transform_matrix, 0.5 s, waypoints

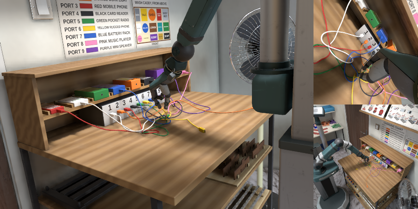R 156 635 847, 17 2 -98, -7 100 1, 4, tips 15 33 124, 16 60 126, 6 44 74. Base. Camera -647 7 1117, 75 61 -25, 61 -79 -8
matrix: -0.982 -0.068 0.174 0.156 -0.066 0.998 0.017 0.635 -0.174 0.005 -0.985 0.847; gripper: 0.004; thumb: 0.015 0.033 0.124; index: 0.016 0.060 0.126; middle: 0.006 0.044 0.074
base: 0.000 0.000 0.000

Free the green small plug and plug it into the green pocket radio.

matrix: -0.982 -0.077 0.173 0.152 -0.075 0.997 0.018 0.662 -0.174 0.005 -0.985 0.829; thumb: 0.015 0.034 0.125; index: 0.016 0.060 0.125
